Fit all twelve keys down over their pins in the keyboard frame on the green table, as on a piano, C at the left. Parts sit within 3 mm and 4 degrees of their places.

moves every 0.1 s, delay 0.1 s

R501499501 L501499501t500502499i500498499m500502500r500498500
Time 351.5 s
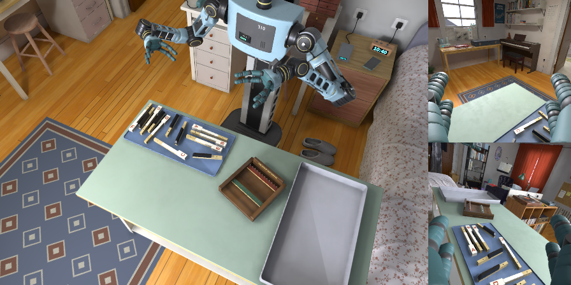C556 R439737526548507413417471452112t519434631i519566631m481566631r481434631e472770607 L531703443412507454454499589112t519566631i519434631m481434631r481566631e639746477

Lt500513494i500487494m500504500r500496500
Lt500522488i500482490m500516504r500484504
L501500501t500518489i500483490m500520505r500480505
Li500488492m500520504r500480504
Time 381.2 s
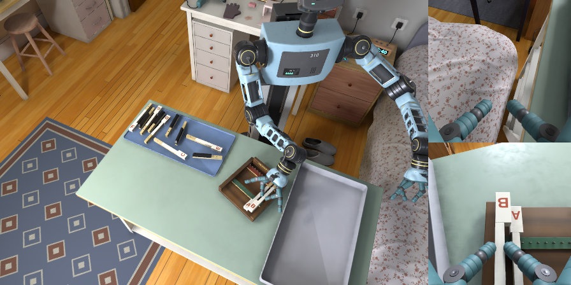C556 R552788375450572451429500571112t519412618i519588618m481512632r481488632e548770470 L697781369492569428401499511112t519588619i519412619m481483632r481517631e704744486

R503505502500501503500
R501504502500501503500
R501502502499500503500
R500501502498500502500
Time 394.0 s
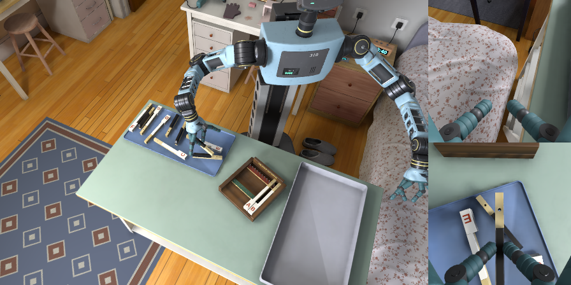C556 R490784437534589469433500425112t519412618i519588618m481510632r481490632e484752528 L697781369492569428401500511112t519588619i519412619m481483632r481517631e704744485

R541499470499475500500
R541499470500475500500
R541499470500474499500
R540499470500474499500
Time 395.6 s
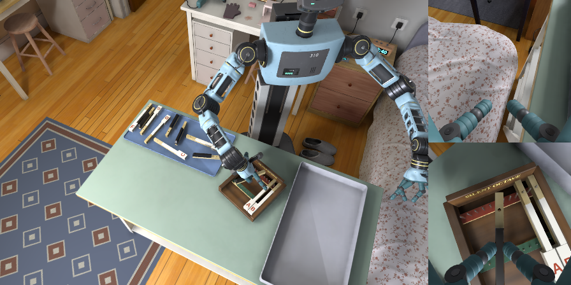C556 R543784399543588520542501409112t519412618i519588618m481510632r481490632e494748459 L697781369492569428401500511112t519588619i519412619m481483632r481517631e704744486

R535502476499478500500
R530505481499482500500
R525507486499485500500
R518509492498490500500
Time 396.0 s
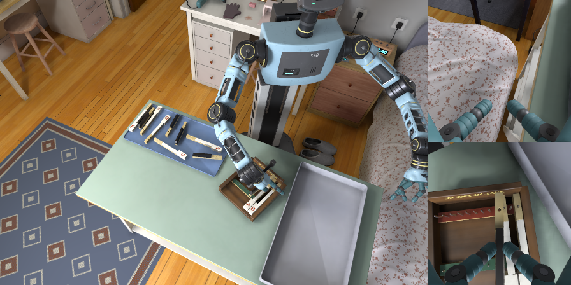C556 R555785390537588531564500423112t519412618i519588618m481510632r481490632e510744446 L697781369492569428401500511112t519588619i519412619m481483632r481517631e704744486

R512509496
R505507499499498500500
R502503501
hold
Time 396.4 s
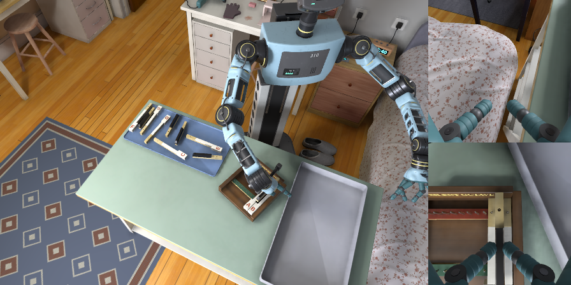C556 R560788388534588533571500429112t519412618i519588618m481510632r481490632e516742443 L697781369492569428401499511112t519588619i519412619m481483632r481517631e704744486

hold
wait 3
R498499502
hold
hold
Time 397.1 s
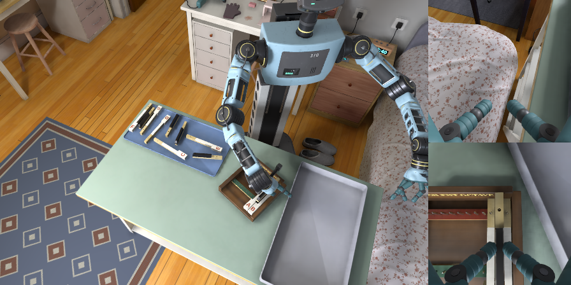C556 R560788388534588533570500429112t519412618i519588618m481510632r481490632e516742443 L697781369492569428401499511112t519588619i519412619m481483632r481517631e704744486

hold
hold
R500500501499500501500
R500501502498500502500
R500502502
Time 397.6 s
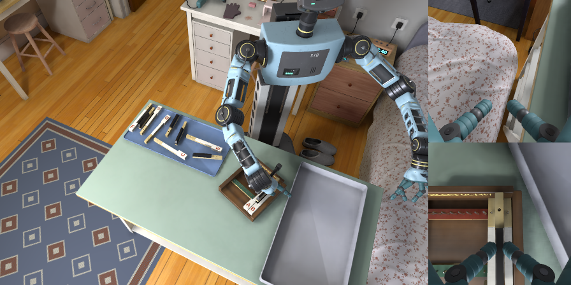C556 R560788388533588533570500429112t519412618i519588618m481510632r481490632e516742443 L697781369492569428401499511112t519588619i519412619m481483632r481517631e704744486

R500503502498501502500
R500504501
R500504501498500501500
R500503501
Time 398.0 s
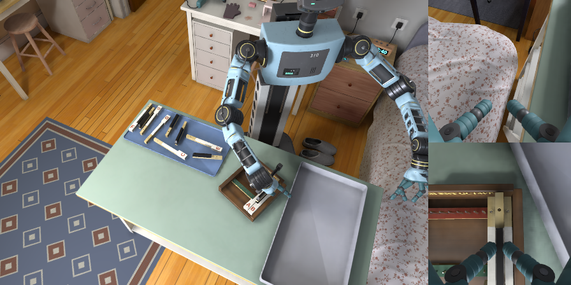C556 R560789388532590531570500428112t519412618i519588618m481510632r481490632e516743443 L697781369492569428401500511112t519588619i519412619m481483632r481517631e704744486

R500503502
R499504502
R499505502
R499507501
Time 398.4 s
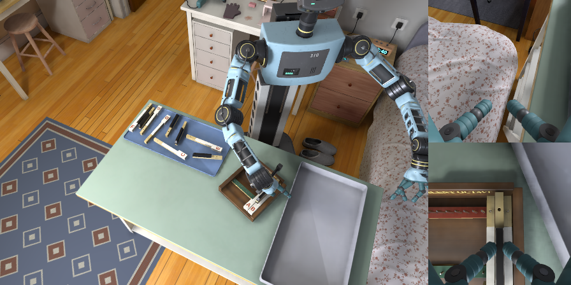C556 R560791388531590530570499429112t519412618i519588618m481510632r481490632e516743444 L697781369492569428401499511112t519588619i519412619m481483632r481517631e704744486

R499507501
R499507501501500499500
R499507501
R499507501
